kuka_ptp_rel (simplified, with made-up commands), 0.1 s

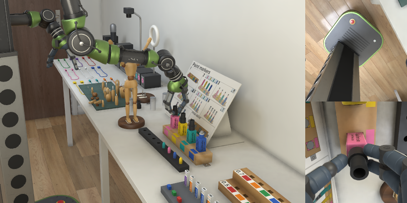R joints 23 4 77 9 -45 165, 500 -384 118, -5 2 -100, -97 22 6, 20, tips 0 -19 145, 12 17 146, -12 18 146. L joints -2 -43 132 34 -67 119, 236 160 243, 0 0 -100, 57 -82 0, 126, tips 0 75 145, 12 -74 147, -12 -74 147. Torso joints 828. Base. Camera -486 -1502 697, 57 75 -34, 79 -61 1

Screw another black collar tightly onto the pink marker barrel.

R: PTP_REL {A1 1.03, A2 0.58, A3 -0.73, A4 6.13, A5 -2.92, A6 -11.44}
R: GRIP(25.0)
